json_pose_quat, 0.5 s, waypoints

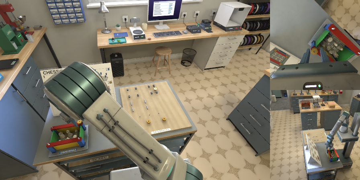R 441 387 103, 1 0 -100, -73 69 0, 35. Base. Camera 4 139 746, 70 -10 -71, -15 -99 0
{"arm": {"position": [0.441, 0.387, 0.103], "rotation": [0.005, -0.396, 0.918, 0.000], "gripper": 0.035}, "base": [0.000, 0.000, 0.000]}

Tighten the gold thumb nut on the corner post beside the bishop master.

{"arm": {"position": [0.443, 0.386, 0.104], "rotation": [0.001, -0.702, 0.713, -0.003]}}
